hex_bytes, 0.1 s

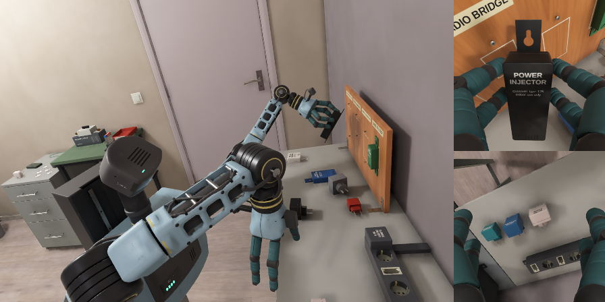R 5 463 428, 0 100 0, 51 0 86, 112, tips 19 -66 131, 19 66 131, -19 66 131, -19 -66 131. L 322 451 1048, 75 48 -45, -60 22 -77, 39, tips 18 27 130, 19 -29 131, -19 -28 131, -19 27 131. Base. Camera 688, -9 43 90, 98 21 0

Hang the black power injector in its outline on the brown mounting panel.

8008008008008008000008008008008008008008008008008008008007A37387F78BE8B076EC7B800800800800800800800800800800800800800800800
